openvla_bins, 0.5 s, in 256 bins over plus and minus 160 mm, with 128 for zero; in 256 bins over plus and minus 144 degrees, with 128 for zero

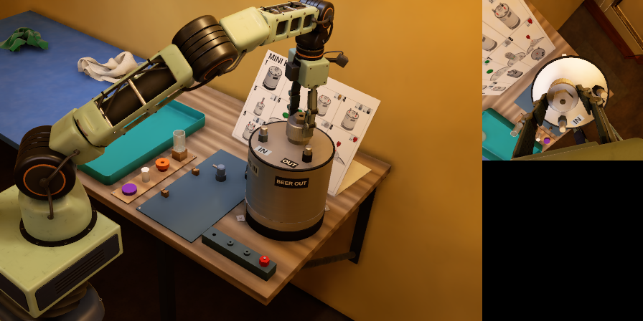R 148 -97 1390, -5 80 59, 39 56 -73, 66. Base. Camera 1813, 5 -80 -60

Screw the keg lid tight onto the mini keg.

128 130 128 127 144 140 92 128 128 128
